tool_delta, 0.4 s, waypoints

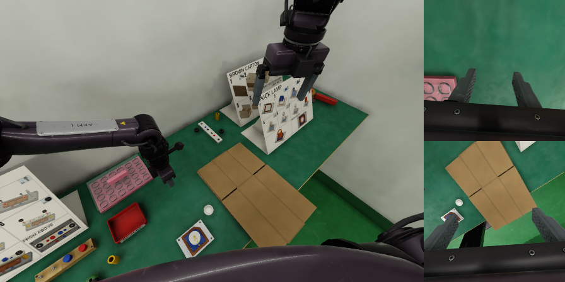R 170 253 346, 0 100 0, 99 0 16, 110. L -180 614 299, 0 100 -1, 61 -1 -79, 54. Base. Camera 691, 0 78 63, 100 0 0

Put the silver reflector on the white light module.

R500500500500500500500 L519348509501500500500 B500500500
